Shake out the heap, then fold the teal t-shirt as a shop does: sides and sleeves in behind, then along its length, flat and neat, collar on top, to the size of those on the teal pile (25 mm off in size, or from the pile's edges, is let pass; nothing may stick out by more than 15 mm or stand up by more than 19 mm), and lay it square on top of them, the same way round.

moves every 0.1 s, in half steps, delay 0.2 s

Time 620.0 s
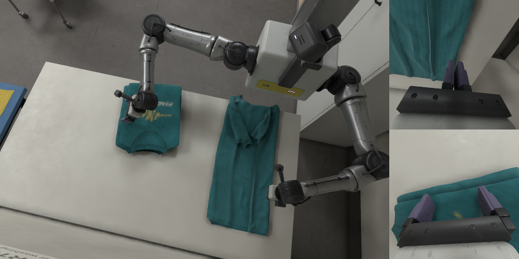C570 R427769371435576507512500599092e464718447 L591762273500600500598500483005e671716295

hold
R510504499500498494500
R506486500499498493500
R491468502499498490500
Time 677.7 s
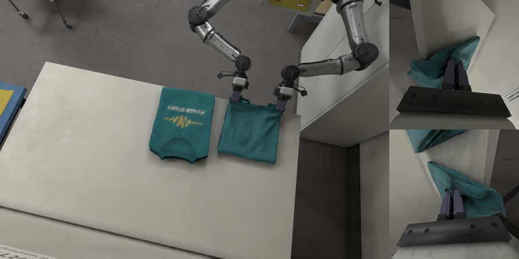C570 R559772388482554418512584552004e513743487 L614772376482554418488416447005e702730426

R498470488502500499500 L498470488504500499500
R498468488503500497500 L498468488
R498464488504500499500 L498466488503500500500
R498466488 L497466490503500500500
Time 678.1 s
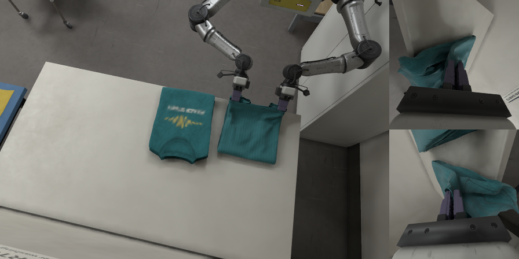C570 R558766386482556419512583554004e513739486 L614766373482556419488417445005e701725426

R498470491503500500500 L498468491
R499480496 L499480496502500499500
R500490500 L499490498
R501504504 L501502504
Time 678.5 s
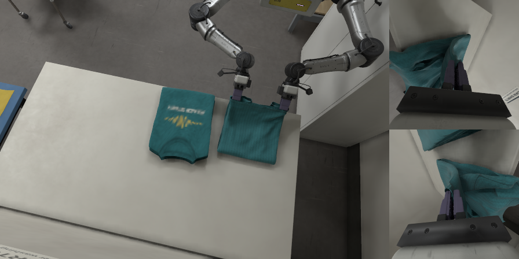C570 R558760384482557420512582556004e514735484 L613760372482558420488418444005e701722426

R501512510497500500500 L502512512
R503522516 L504522517498500501500
R504528520497500500500 L504528520
R505530522 L505532522497500500500
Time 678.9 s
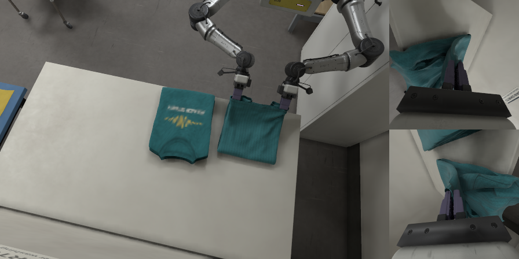C570 R558760384482557420512582556004e514735484 L613760372482558420487419443005e701722426

R505530522498500501500 L505530522497500500500
R505530522498500501500 L504528520497500500500e503510500
R504528520496500501500e492510512 L504528517497500500500
R503528519e493508511 L504526517496500501500
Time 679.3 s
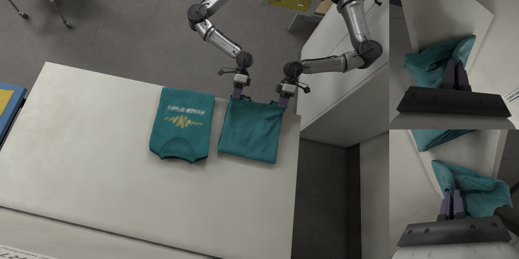C570 R559766389482556419512583555004e512739487 L614766377482556419488417445005e702725426

R503524516497500500500 L503524516
R503526513497500500500 L503526516498500501500
R503520513 L503520513497500500500
R502518512498500501500 L503518510497500500500
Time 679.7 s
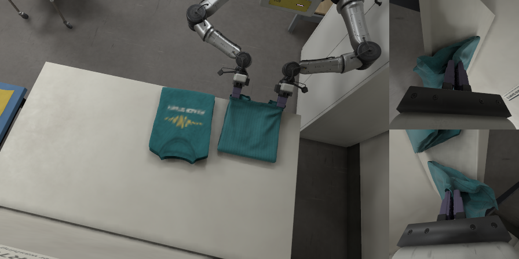C570 R560772393482554418512584553004e511742489 L615772381482554418488416447005e703728426

R501512507 L502514509
R501508504498500501500 L500508506498500501500
R500506503 L500504503
hold
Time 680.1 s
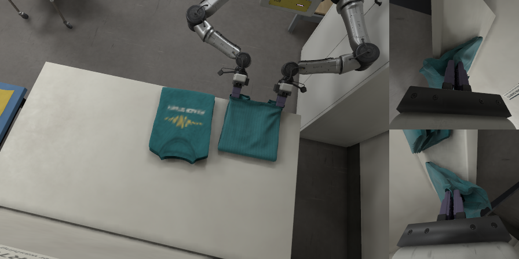C570 R560775395482553417511585552004e511745490 L616775383482553417488415448005e703731426

L500502500
hold
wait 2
R501496502496500501514 L501496502496500501514
R501492502493500501525 L501494502493500501524
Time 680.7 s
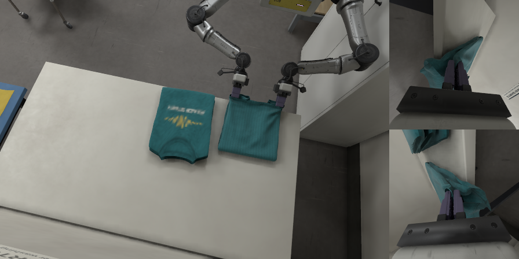C570 R560776395482553417511585551004e511745491 L616776383481553417489415448005e703731426

R501492502492500499500 L501494502490500501500
R501494502490500501500 L500494503490500501500
R501496502 L500496503
hold
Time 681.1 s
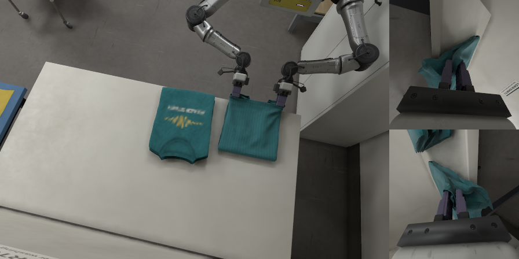C570 R560775396482548414511587547016e510746491 L616775384481548414489412453017e704732426

hold
hold
hold
hold
